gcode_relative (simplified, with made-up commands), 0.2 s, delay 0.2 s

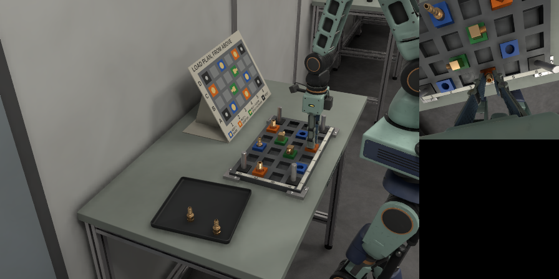R 306 65 54, -1 0 -100, 27 -96 0, 21. Base. Camera -336 1234 871, 59 -62 -53, -74 -67 -4

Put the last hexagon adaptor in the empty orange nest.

G91 G1 X0.0 Y0.0 Z0.0 A0.0 B0.0 C0.0 S36.5
